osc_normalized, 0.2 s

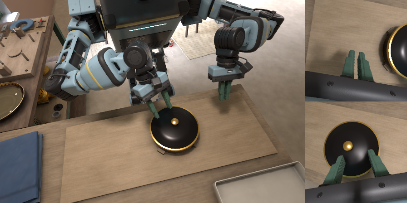R 566 -42 159, 48 23 -85, 44 -90 0, 50. L 561 197 137, 46 -6 -89, -12 -99 0, 8. Camera 874 -129 671, -56 10 -82, 25 97 -5

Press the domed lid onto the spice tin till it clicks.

[-0.090, -0.167, 0.104, 0.000, 0.000, 0.000, 0.09, 0.000, 0.000, 0.000, 0.000, 0.000, 0.000, 0.83]
